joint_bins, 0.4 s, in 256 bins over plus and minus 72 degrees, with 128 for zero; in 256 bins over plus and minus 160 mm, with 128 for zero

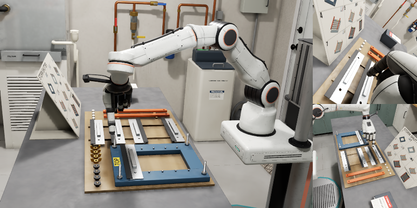R joints -19 40 66 -68 106 82, 710 86 110, 0 0 -100, 0 -100 0, 96, tips 22 -14 176, 22 145 177, 9 62 105, -14 57 93, -31 56 84. Torso joints 475. Base. Camera 796 1361 645, -19 -92 -34, -98 18 5

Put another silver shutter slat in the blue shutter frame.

142 133 124 131 118 122 180 128 128 128 128 128 128 128 128 128 128 128 129 128 128 128 128 128 128 128
